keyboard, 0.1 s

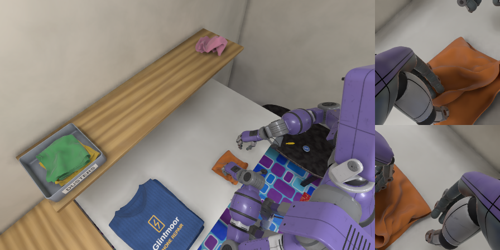R 308 952 491, -2 100 -7, -96 0 29, 20, tips 15 30 125, 21 64 125, 4 64 125, -13 65 121. L 235 1014 367, 3 100 2, 58 0 -81, 21, tips 15 -28 124, 21 -65 125, 4 -64 126, -13 -65 122. Base. Camera 1826, 0 83 56, 100 0 0

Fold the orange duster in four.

L> x9 index 0 1 0 middle 0 1 0 ring 0 2 0
